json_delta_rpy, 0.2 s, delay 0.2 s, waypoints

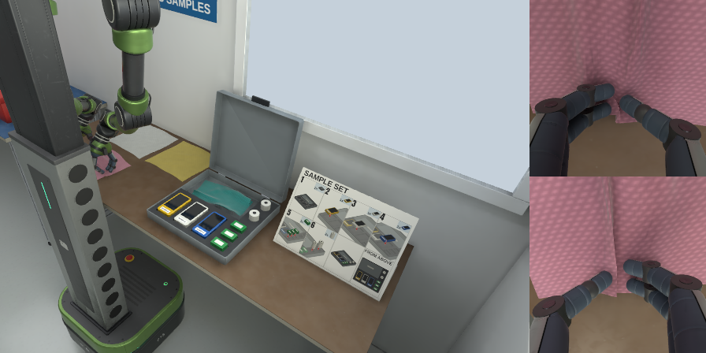R 149 177 16, 1 0 -100, 99 -14 1, 13, tips 0 -15 144, 12 15 145, -12 16 145. L 184 367 15, 0 0 -100, -99 14 -1, 7, tips 0 11 142, 12 -12 144, -12 -14 144. Base. Camera -579 -1056 982, 70 40 -59, 55 -83 9

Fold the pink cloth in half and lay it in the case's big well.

{"right": {"position": {"x": -0.4, "y": 0.4, "z": -2.2}, "rotation": {"roll": 0.2, "pitch": 0.2, "yaw": 0.0}, "grip": 0.13, "thumb": {"thumb_x": 0.0, "thumb_y": -3.0, "thumb_z": 1.0}, "index": {"index_x": 0.0, "index_y": 1.5, "index_z": 0.5}, "middle": {"middle_x": 0.0, "middle_y": 1.0, "middle_z": 1.0}}, "left": {"position": {"x": -0.1, "y": 0.4, "z": 0.0}, "grip": 0.09, "thumb": {"thumb_x": 0.0, "thumb_y": 3.1, "thumb_z": 2.2}, "index": {"index_x": 0.0, "index_y": -1.7, "index_z": 1.5}, "middle": {"middle_x": 0.0, "middle_y": -2.1, "middle_z": 1.7}}, "base": {"forward": 0.0, "left": 0.6, "turn_left": 0.0}}
